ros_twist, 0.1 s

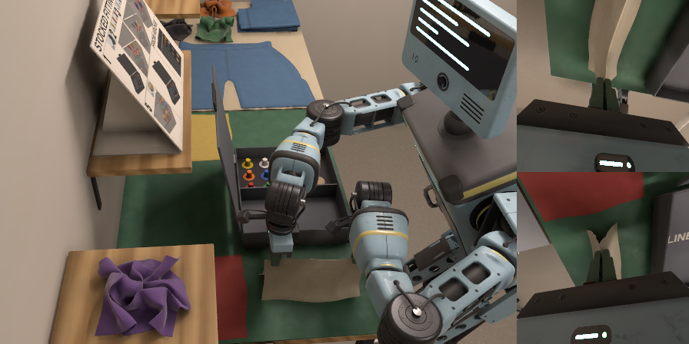R 542 110 114, 4 0 -100, -1 -100 0, 2. L 343 118 113, 1 0 -100, -1 -100 0, 2. Base. Camera 701 902 1126, -10 -73 -67, -99 10 3

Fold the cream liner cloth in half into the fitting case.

right_twist: {linear: {x: 0.022, y: -0.038, z: 0.088}, angular: {x: 0.00, y: 0.00, z: 0.00}}
right_gripper: {position: 0.003}
left_twist: {linear: {x: 0.016, y: -0.030, z: 0.087}, angular: {x: 0.00, y: 0.00, z: 0.00}}
left_gripper: {position: 0.003}
cmd_vel: {linear: {x: 0.000, y: 0.000}, angular: {z: 0.00}}
